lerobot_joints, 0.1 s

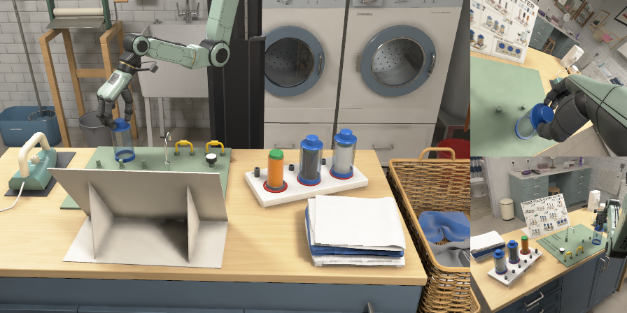R joints 52 12 102 4 -77 -6, 457 -427 1018, 0 0 -100, 70 -71 0, 44, tips 20 24 148, 31 87 150, 8 88 150, -13 48 80. Torso joints 819. Camera 1926 -94 1725, -86 3 -51, 5 100 -2
{"j1.pos": 52.0, "j2.pos": 11.9, "j3.pos": 102.0, "j4.pos": 4.3, "j5.pos": -77.0, "j6.pos": -6.4, "grip.pos": 38, "thumb_x.pos": 19.6, "thumb_y.pos": 24.2, "thumb_z.pos": 148.5, "index_x.pos": 30.7, "index_y.pos": 87.3, "index_z.pos": 150.1, "middle_x.pos": 8.2, "middle_y.pos": 87.6, "middle_z.pos": 149.7, "ring_x.pos": -13.5, "ring_y.pos": 48.2, "ring_z.pos": 79.7, "t1.pos": 819.3}

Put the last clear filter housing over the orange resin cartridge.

{"j1.pos": 52.0, "j2.pos": 11.8, "j3.pos": 102.0, "j4.pos": 4.2, "j5.pos": -76.8, "j6.pos": -6.4, "grip.pos": 32, "thumb_x.pos": 19.6, "thumb_y.pos": 27.2, "thumb_z.pos": 148.5, "index_x.pos": 30.7, "index_y.pos": 82.3, "index_z.pos": 150.1, "middle_x.pos": 8.2, "middle_y.pos": 82.6, "middle_z.pos": 149.7, "ring_x.pos": -13.5, "ring_y.pos": 48.2, "ring_z.pos": 79.8, "t1.pos": 819.3}
